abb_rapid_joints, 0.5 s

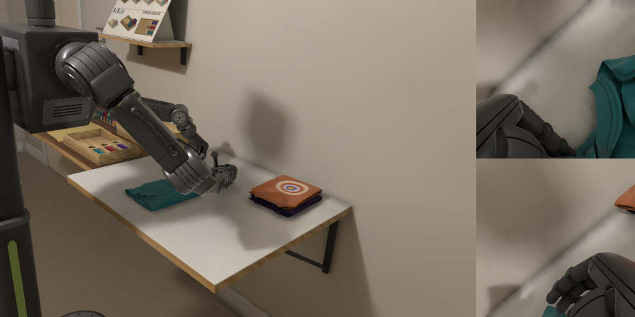R joints 32 32 -63 70 65 12 75, 603 -90 845, 35 92 -16, 91 -37 -16, 31, tips 13 18 104, 18 61 105, 3 61 105, -10 61 102, -23 63 92. L joints 54 15 -68 57 50 -52 30, 618 54 816, -20 -12 -97, -96 24 17, 0, tips 14 -30 106, 21 -40 105, 7 -42 107, -11 -38 102, -23 -40 92. Torso joints 781. Base. Camera -336 -1041 1385, 69 64 -35, 70 -71 7
T_ROB_R: MoveAbsJ [31.7,31.9,-63.4,69.9,65.2,11.7,75.1], vmax, fine, tool0;
T_ROB_R: g_MoveTo 30.6;
T_ROB_R: Set_thumb [12.6,17.7,104.4];
T_ROB_R: Set_index [17.8,60.9,105.5];
T_ROB_R: Set_middle [3.2,61.1,105.5];
T_ROB_R: Set_ring [-10.4,60.5,102.4];
T_ROB_R: Set_little [-23.4,62.7,92.0];
T_ROB_L: MoveAbsJ [53.9,15.1,-67.5,56.8,49.8,-51.9,29.7], vmax, fine, tool0;
T_ROB_L: g_MoveTo 0.0;
T_ROB_L: Set_thumb [13.9,-30.0,106.3];
T_ROB_L: Set_index [20.8,-40.2,104.9];
T_ROB_L: Set_middle [7.1,-41.7,107.5];
T_ROB_L: Set_ring [-10.6,-38.2,101.8];
T_ROB_L: Set_little [-22.8,-40.1,92.0];
Set_torso [780.7];
Set_base [0.0,0.0,0.0];

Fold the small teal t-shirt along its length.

T_ROB_R: MoveAbsJ [32.9,39.6,-67.2,75.5,67.4,13.7,77.3], vmax, fine, tool0;
T_ROB_R: g_MoveTo 30.5;
T_ROB_R: Set_thumb [12.6,17.8,104.4];
T_ROB_R: Set_index [17.8,61.0,105.1];
T_ROB_R: Set_middle [3.2,61.3,104.8];
T_ROB_R: Set_ring [-10.4,60.6,102.3];
T_ROB_R: Set_little [-23.4,62.5,92.2];
T_ROB_L: MoveAbsJ [53.8,15.1,-67.5,56.7,49.8,-51.8,29.7], vmax, fine, tool0;
T_ROB_L: g_MoveTo 0.1;
T_ROB_L: Set_thumb [15.2,-58.4,94.4];
T_ROB_L: Set_index [15.7,-28.3,99.6];
T_ROB_L: Set_middle [4.1,-32.0,102.6];
T_ROB_L: Set_little [-22.7,-40.0,92.0];
